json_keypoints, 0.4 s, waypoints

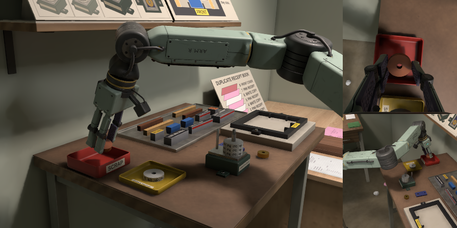R 856 41 71, 38 2 -93, 15 -99 4, 43. Camera 260 530 348, 60 -75 -27, -78 -63 1
{"arm": {"points": [810.4, 38.4, 182.5, 851.1, 72.3, 70.3, 860.4, 9.6, 72.6]}}

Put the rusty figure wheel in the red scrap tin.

{"arm": {"points": [814.1, 41.5, 154.1, 853.3, 71.1, 41.3, 861.2, 17.6, 43.0]}}
